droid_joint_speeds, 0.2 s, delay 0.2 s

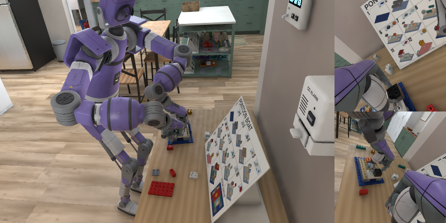R joints 79 70 -63 100 107 -60 -50, 455 -260 134, -7 3 -100, 35 94 0, 0, tips 21 44 80, 17 48 124, 6 43 74, -10 40 66. L joints 102 -3 -106 97 43 -101 129, 430 -101 83, 0 -1 -100, -91 -42 0, 15, tips 15 -26 124, 15 -67 125, 6 -45 63, -11 -43 55. Torso joints 416. Base. Camera 789 -979 761, -37 77 -52, 92 39 -7

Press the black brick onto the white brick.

[-0.01, -0.01, -0.01, -0.01, 0.00, 0.01, -0.01, 1.00, 0.000, 0.000, 0.000, 0.000, 0.000, 0.000, 0.000, 0.000, 0.000, 0.000, 0.000, 0.000, -0.17, 0.02, 0.09, -0.04, -0.17, -0.05, -0.11, 1.00, 0.000, 0.000, 0.000, 0.000, 0.000, 0.000, 0.000, 0.000, 0.000, 0.000, 0.000, 0.000, 0.006, 0.000, 0.000, 0.00]
